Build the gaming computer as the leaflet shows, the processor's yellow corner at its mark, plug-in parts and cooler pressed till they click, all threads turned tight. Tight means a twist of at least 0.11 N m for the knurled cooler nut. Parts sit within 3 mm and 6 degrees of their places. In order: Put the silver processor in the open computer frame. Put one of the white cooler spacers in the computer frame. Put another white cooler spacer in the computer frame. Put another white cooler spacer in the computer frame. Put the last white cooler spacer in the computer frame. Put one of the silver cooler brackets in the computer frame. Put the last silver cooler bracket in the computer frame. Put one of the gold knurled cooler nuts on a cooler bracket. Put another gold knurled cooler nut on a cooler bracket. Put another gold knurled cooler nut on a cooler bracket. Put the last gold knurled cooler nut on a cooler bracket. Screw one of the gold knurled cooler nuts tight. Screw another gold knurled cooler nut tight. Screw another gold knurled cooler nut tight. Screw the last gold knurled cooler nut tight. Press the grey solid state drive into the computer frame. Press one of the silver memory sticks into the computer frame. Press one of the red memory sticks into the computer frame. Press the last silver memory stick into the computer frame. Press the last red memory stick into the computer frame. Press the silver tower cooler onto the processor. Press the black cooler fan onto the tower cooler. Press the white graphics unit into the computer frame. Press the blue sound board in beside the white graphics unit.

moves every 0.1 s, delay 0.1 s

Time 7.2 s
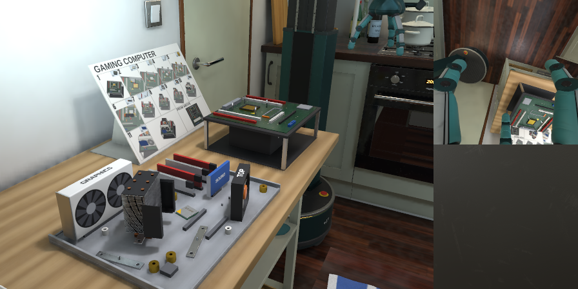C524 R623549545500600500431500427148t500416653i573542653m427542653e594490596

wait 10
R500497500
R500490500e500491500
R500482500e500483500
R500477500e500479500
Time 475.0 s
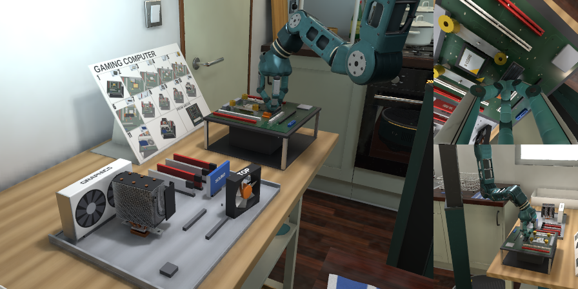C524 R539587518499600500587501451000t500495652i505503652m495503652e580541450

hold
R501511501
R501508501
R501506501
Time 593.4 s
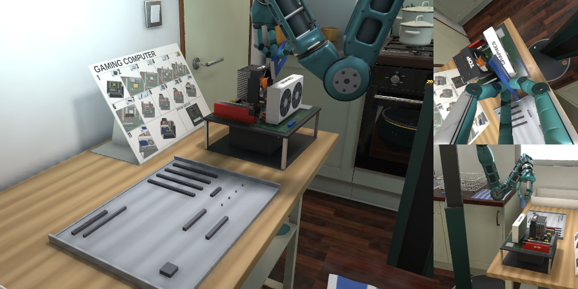C524 R537543493523591534501534406002t500494649i513508651m494503650e564547445

R539532513490502501500
R523549501488501511500
R508555493488500521500
R498551490490499528500
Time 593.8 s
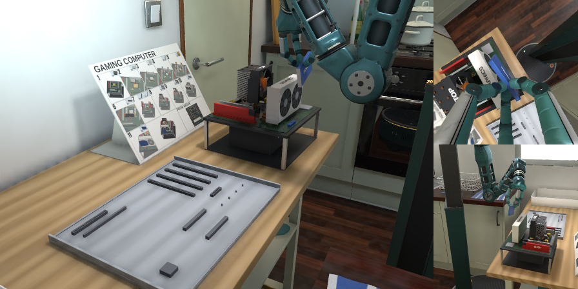C524 R553554499523595519498520402002t500494649i513508651m494503650e578549443

R493542490493499525500
R494533493496500518500
R496519497498500509500
R498507499
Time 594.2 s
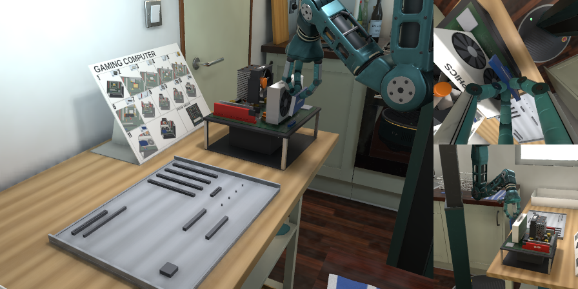C524 R551572495491599509494508401002t500494649i513508651m494503650e593549429

R499501500500500501500
hold
hold
hold
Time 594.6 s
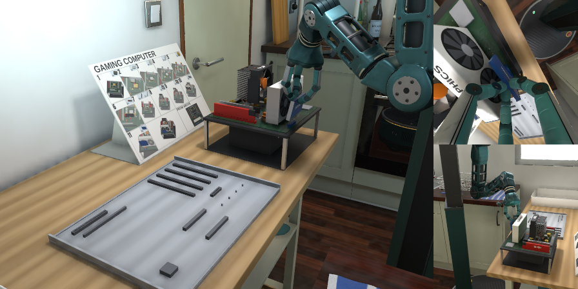C524 R550574495488599508494507400002t500494649i513508651m494503650e594548427

hold
R500505501
R500509501499501499500
R500507501
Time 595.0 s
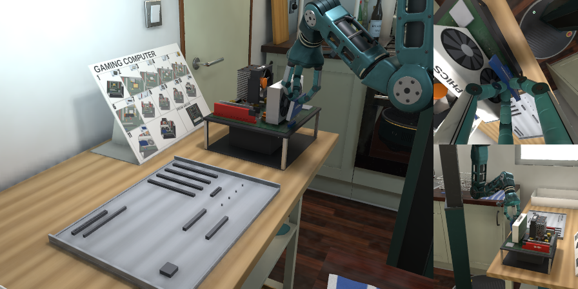C524 R550575495488599508494507400002t500494649i513508651m494503650e594548427

hold
hold
hold
R500502500
R499504500
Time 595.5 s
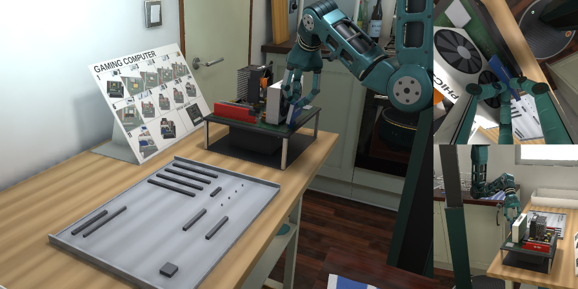C524 R551576495489599507493506400002t500494649i513508651m494503650e594548427

R499504500
R500503500500500501500
R500504500502501503500
R499504500503501506500
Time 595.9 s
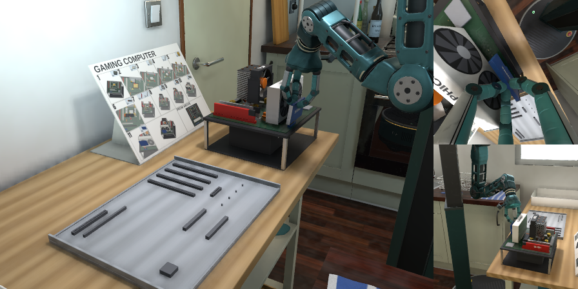C524 R550577495488599507493507400002t500494649i513507651m495503650e594548427

R498505501504500507500
R498506501504500507500
R498506500
R499507500
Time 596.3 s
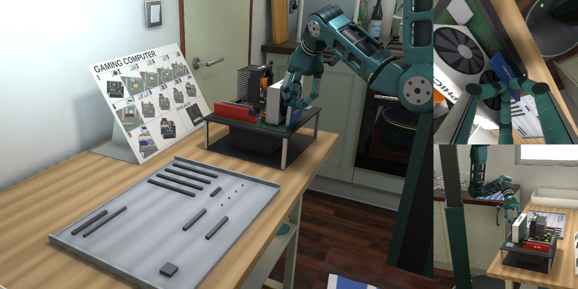C524 R549578496480597513492511401002t500494649i513507650m495503650e597547422

R499509500
R499511500
R499512499
R499514499
